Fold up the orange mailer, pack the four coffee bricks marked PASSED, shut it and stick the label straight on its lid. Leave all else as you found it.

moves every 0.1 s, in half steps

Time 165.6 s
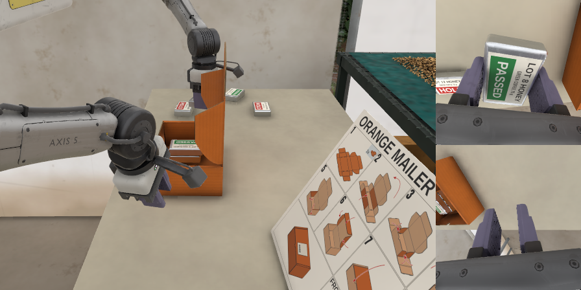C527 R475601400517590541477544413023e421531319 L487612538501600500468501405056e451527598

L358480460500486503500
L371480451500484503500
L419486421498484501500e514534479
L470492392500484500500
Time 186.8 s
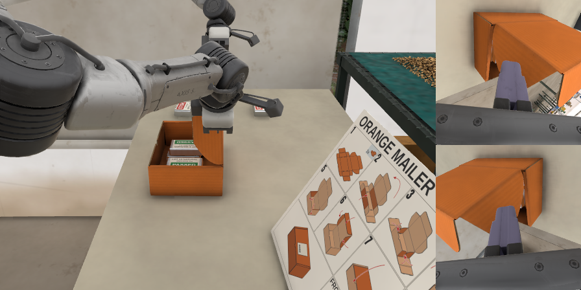C527 R500584436501579562499562421000e452532343 L500584523500579438500438421000e447512602

R481510527 L483510475
R493518550 L492516451
R501514560 L500512442
R502506552 L501506449
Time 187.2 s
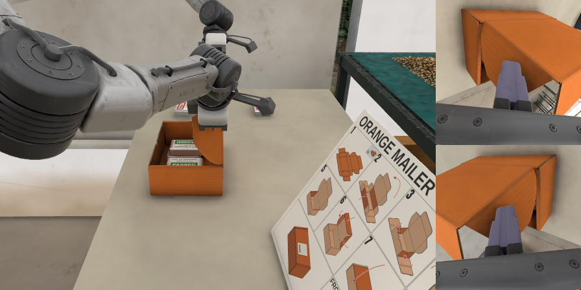C527 R498587445501579562500562421000e455536348 L499587514500579439500439421000e450516599

R501502537 L501500462
R497502525500500497500 L496500472500500497500
R480504513500500487500 L479504489500500487500
R455510507499500476500 L455510494499500476500
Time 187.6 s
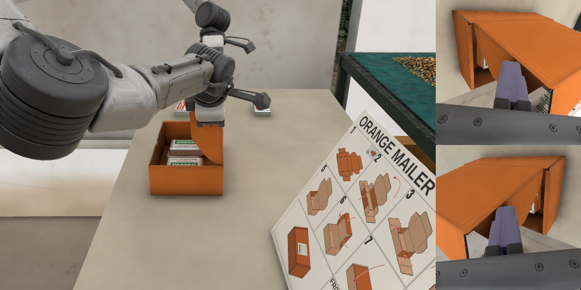C527 R496587449505579561503561421000e456537350 L497587510505579439496439421000e452517598

R442518507500498470500 L441518495500502470500
R439524506501498469500 L440524494498502468500
R443530508501498469500 L444530493498502468500
R445536507501498469500 L447536493498502468500
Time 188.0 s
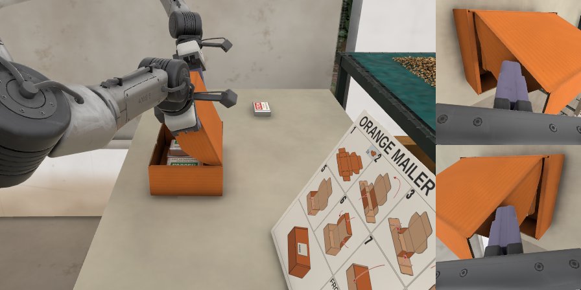C527 R485591449523576561517559421000e446543346 L486591510522576439483442421000e443517602

R449542509501498469500 L450542493498502468500
R453548508501498469500 L454546493498502468500
R461552508501498469500 L461552492498502468500
R466556508500498467500 L465554491498502468500
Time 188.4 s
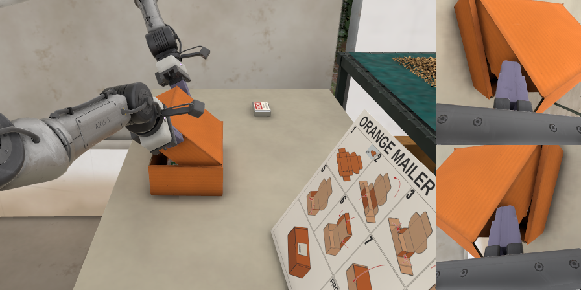C527 R477600449539568561530554421000e432553345 L477600510539569439469447421000e432526603

R473558508500498467500e431548518 L471558492498502468500
R477554503499498473500e439536516 L475552497499502473500
R493524480498496491500e484496489 L477522523504504489500
R511488456495492514500e535452460 L474486548510506507500
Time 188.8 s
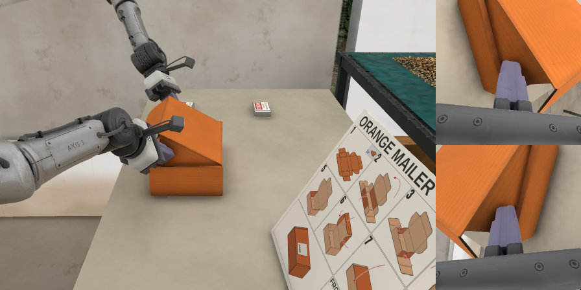C527 R473608446547563561537549421000e421559346 L471607513546564439462452421000e418535601

R546462455486482524500e587422458 L454464548526512508500
R565454470477470526500e614416480 L424462526539518498500
R571452481471462525500e630408501 L409470500546524487500
R573448484470458526500 L417474484549528482500
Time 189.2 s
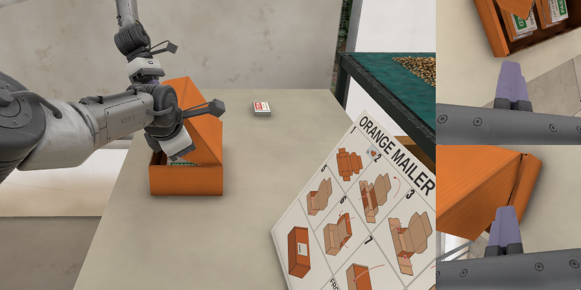C527 R485599441522579557545543422000e441543341 L457600517542578453450476417000e420522607

R577448491470456523500 L443478466547534476500
R574450504471452522500 L468484449546540472500
R550466532478448517500 L484490437545542470500
R528482562487444510500 L490492432545542470500
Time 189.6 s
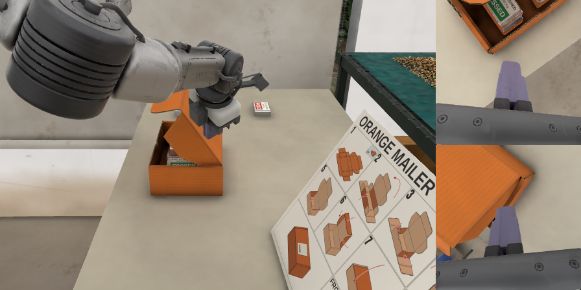C527 R498590444493589544565538434000e464526351 L451597506547582467428514432000e420534601

R510498585492440503500 L495492431544542469500
R505502595497438500500 L496494432544542469500e519592427
R503504599498438501500 L496492430544542469500e523586422
R503504596498440501500 L498492428544542469500e524578416
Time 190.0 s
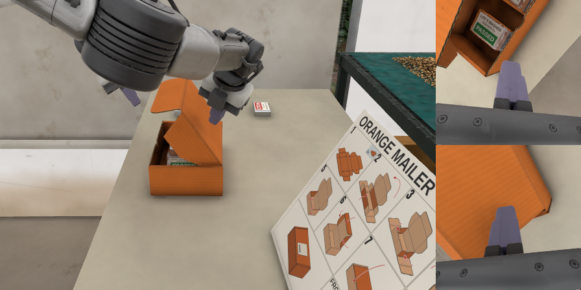C527 R499591463474590535587538467000e475527373 L450595492557579477419548465000e424553586

R505504598500440500500 L496492430542542470500e522570414
R505504595499440498500 L495492431542542470500e525560415
R504504570499456498500 L497494447532532476500e520542434
R501500534500478500500 L499496473516516488500
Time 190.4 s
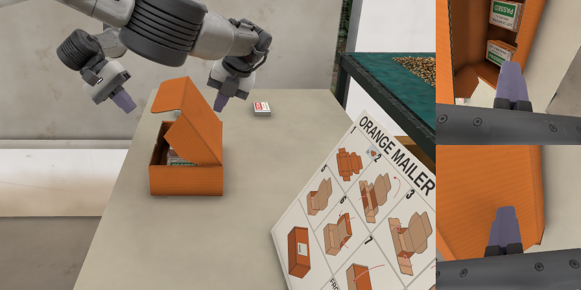C527 R500591479464590523593537499000e481527398 L449594480566573481426567500000e428566570

hold
hold
R499504498500500500540
R489514499500500503540 L501498502
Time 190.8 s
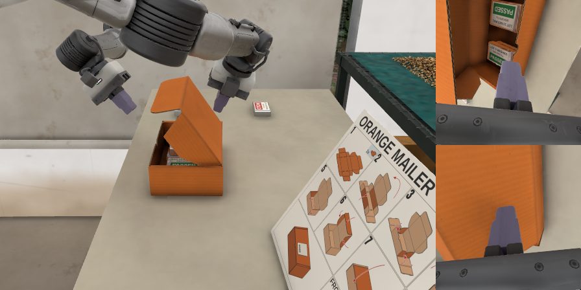C527 R500592479463590523593538500000e481527399 L449594480566573482426567501000e428566569

R479526499498500507540 L502498499
R477538500497500510540 L502498499
R483544501499500511540
R490546500500500513540
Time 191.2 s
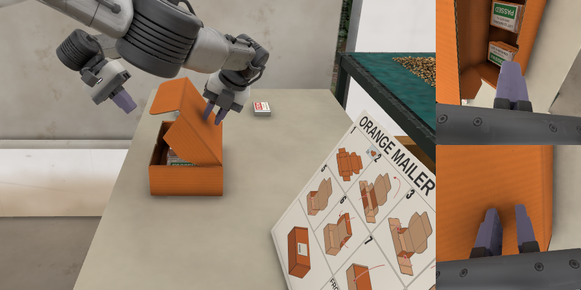C527 R496600479457588522590544500024e479532401 L449594479566573481426567500000e429566569

R494546499500500513540
R500546500500500513500 L508506501
R504544499499500511500 L518514501
R506530501498500507500 L538530501
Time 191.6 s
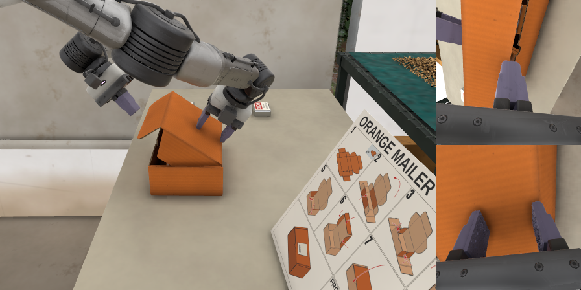C527 R496608479449583521585553499060e475537408 L452596480566573481426567500000e429566569

R500516500 L550542499
R500508500 L546540500
R497508500500500497500 L533530500
R494508499502500496500 L521526501
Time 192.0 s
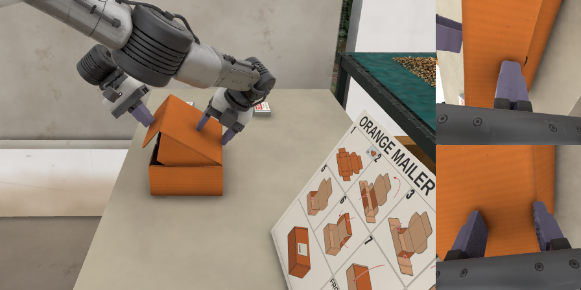C527 R496609479449583521585552499060e475538410 L460603479566573481426567500000e433564570

R494508499502500496500 L520524500
R494508499502500496500 L520520500
R494508499501500494500 L520516500
R494510499501500492500 L513514500
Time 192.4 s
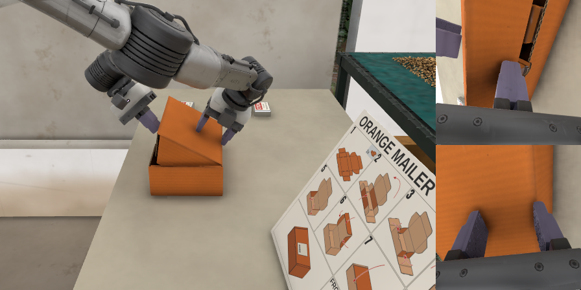C527 R496609479452585521587549500059e475538408 L464607479566573481426567500000e434564569

R494510499501500489500e503496485 L506512501
R493512500502500486500 L498512501
R493512500502502483500 L497512500
R493514500503502480500 L494512499
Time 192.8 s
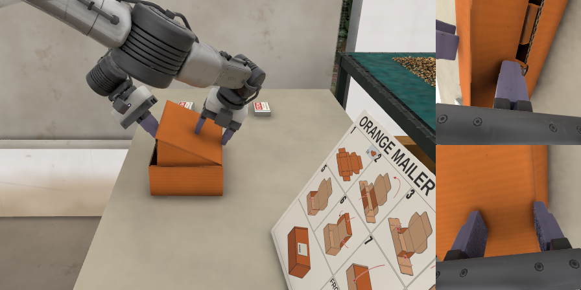C527 R496610479461590522592540499060e476537405 L464610479565573481425567500000e434564569

R493514500503500480500 L494508499
hold
hold
L500498500
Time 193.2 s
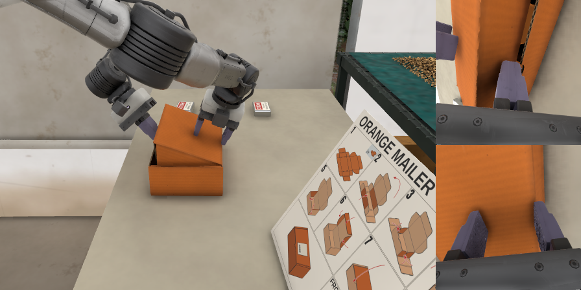C527 R495610479467592523594534500060e476537402 L463611479565573481425566500000e433565569

hold
R494510499502500496500
R494512499500500490500 L493496500
R494514499501500482500 L483490501e498500501
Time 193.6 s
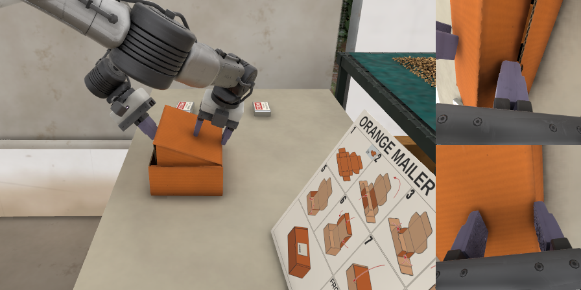C527 R495611479470593522595531500060e476536402 L462611479565573481425567500000e433565569

R493518500501500472500 L462478509e487498510
R494520499503500465500 L446466522e477492523
R494520499502500460500 L433458544
R494520499502500460500 L438454558
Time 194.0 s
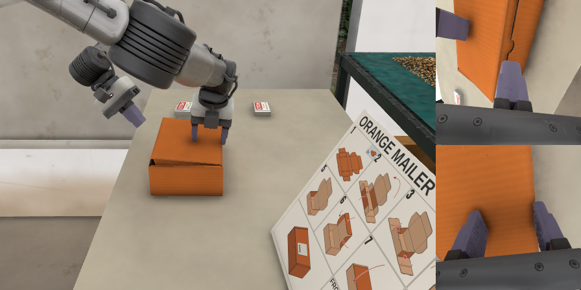C527 R495613479494597523600507500060e477535397 L452603485566573481426567500000e429563574

R497520500502500463500 L461468545
R497518500503500468500e498502494 L485486519
R497514500501498479500e499504498
R497514500e497506500
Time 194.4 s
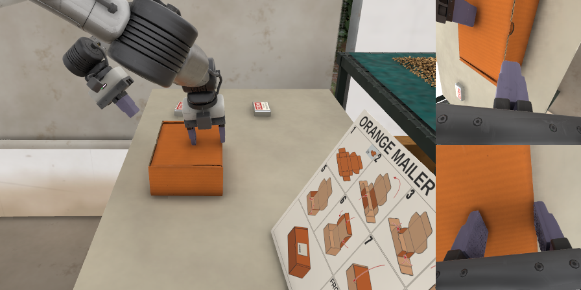C527 R495613480511597523599489500060e477534396 L449601489566573481426567500000e426559579

R499502498501500502500e500500497
R499484498502500509500
R499456498503500513500
R500436500502500516500
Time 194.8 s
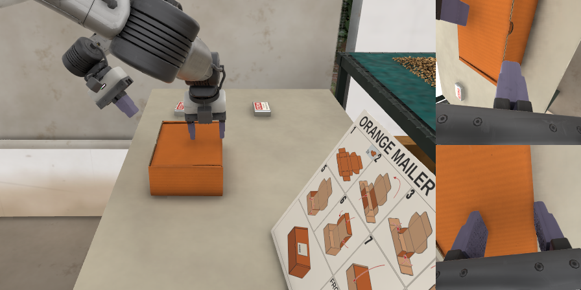C527 R494609479505597524600495500060e478532395 L448600489566573481426567500000e426560579

R501454502
R500482503
hold
R500500500
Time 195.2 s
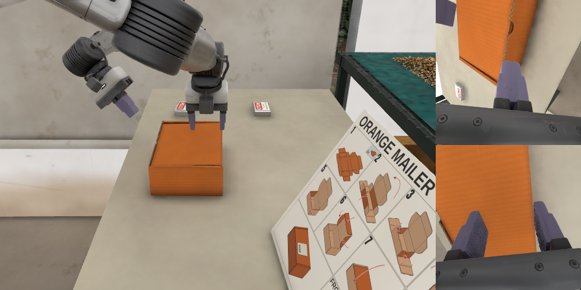C527 R494603480501597524600499500060e480529394 L448600489566573481426567500000e426560579

hold
hold
R489482456501500494485 L540500532501498522500
R476462410499500488500 L577500564503498540500
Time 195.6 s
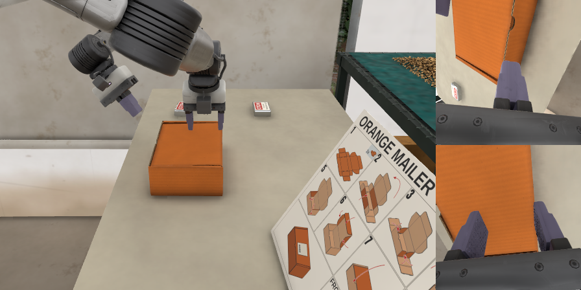C527 R492601474503597524600497500060e480528391 L453601493559579483420560500000e427558581

R474454378497500482500e489458377 L605494581503498550500
R472460375497498480500e478458376 L599494580502498552500
R463476367497498477500e458470371 L592492580503498553500
R462490355496498472500e438482364 L592492580503498553500
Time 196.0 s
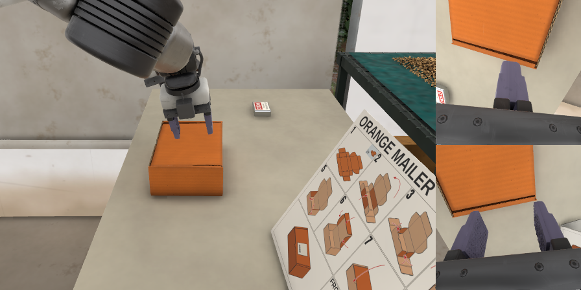C527 R486594448518596522598481501059e475520365 L473599510527595485404528501000e441537593

R464498351496498468500e419492365 L594492579503498553500
R462502350496500468500e405488366 L587492574501498550500
R462502352496500468500 L555492546500498533500
R464504351496498468500
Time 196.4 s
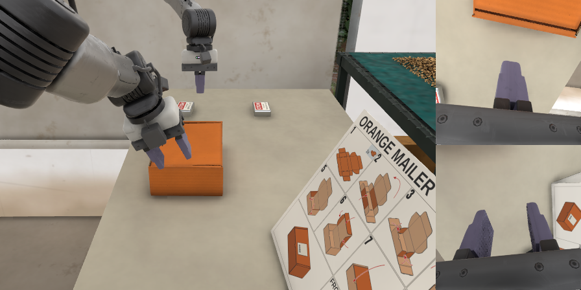C527 R479594418540590520591459502045e456518338 L488597522500599486400500499000e449525596

R462504350496498468500 L496502498
R461502351497500467500
R464500351496500465500e342462420
R464500351496498465500e346454437
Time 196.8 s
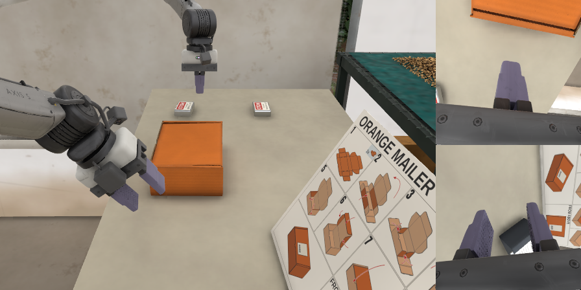C527 R473594391557580519581442504045e425512317 L488597522500599486400500499000e449526596

R465500350494498466500e355452456
R465502353496498468500e371452471
R474508361497500470500
R484516371496498472500
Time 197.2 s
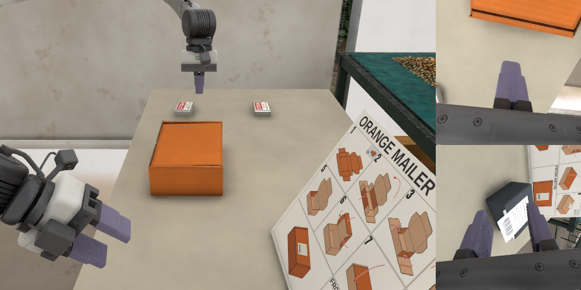C527 R466595361573566517566425506045e399503310 L488598522500599486400500499000e449526596

R497526381496498475500
R507534388496498478500
R517538394497500480500
R517538401498500481500
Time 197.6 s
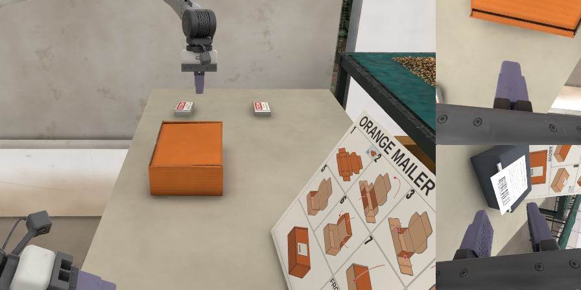C527 R467603334583553516552415509045e396504310 L488598522500599486400500499000e449526596

R510526434
R503510475
R502500499502500499500
hold
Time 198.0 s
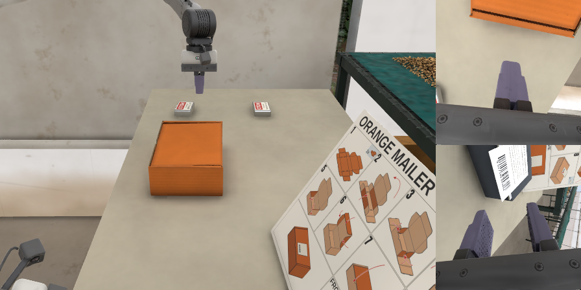C527 R468605329585550517549413509045e398506311 L488598522500599486400500499000e449526596

hold
hold
hold
R501500502
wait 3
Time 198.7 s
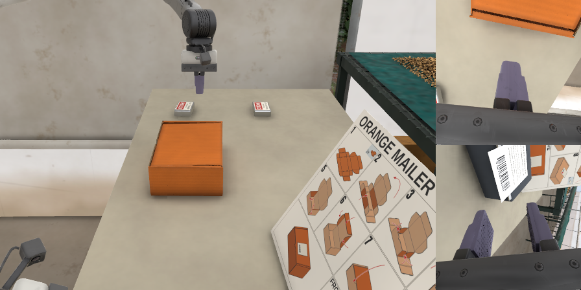C527 R468605329585550517549413509045e398507311 L488598522500599486400500499000e449526596

R514522522
R531542540
R544542544498500501500e551542514
R547526532
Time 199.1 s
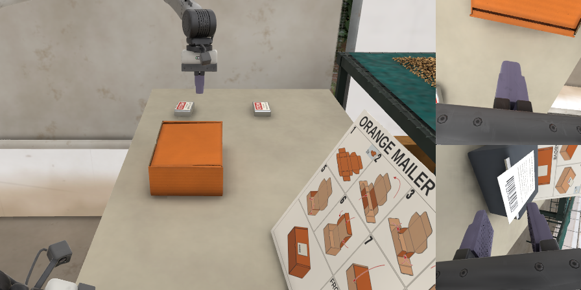C527 R474612336585550516549413509045e405513313 L488598522500599486400500499000e449526596

R551512517
R546506510
R530502507
hold
